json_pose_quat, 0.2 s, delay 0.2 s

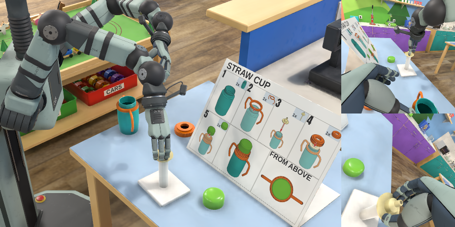R 491 -378 134, 1 0 -100, 15 -99 1, 33, tips 13 16 104, 18 62 105, 4 63 105, -10 63 102. L 440 -62 189, -61 -54 -57, -68 73 3, 81, tips 12 8 104, 18 -87 105, 3 -87 105, -10 -87 102. Base. Camera 504 -1314 902, 1 82 -57, 100 -1 0
{"right": {"position": [0.491, -0.378, 0.134], "rotation": [0.003, 0.997, 0.076, 0.004], "gripper": 0.033, "thumb": [0.013, 0.016, 0.104], "index": [0.018, 0.062, 0.105], "middle": [0.004, 0.063, 0.105], "ring": [-0.010, 0.063, 0.102]}, "left": {"position": [0.440, -0.062, 0.189], "rotation": [0.435, 0.332, -0.822, 0.155], "gripper": 0.081, "thumb": [0.012, 0.008, 0.104], "index": [0.018, -0.087, 0.105], "middle": [0.003, -0.087, 0.105], "ring": [-0.010, -0.087, 0.102]}, "base": [0.000, 0.000, 0.000]}

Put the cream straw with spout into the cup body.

{"right": {"gripper": 0.021, "thumb": [0.013, 0.022, 0.104], "index": [0.018, 0.056, 0.105], "middle": [0.004, 0.055, 0.105], "ring": [-0.010, 0.053, 0.103]}, "left": {"rotation": [0.434, 0.332, -0.823, 0.155], "thumb": [0.012, 0.007, 0.105]}}
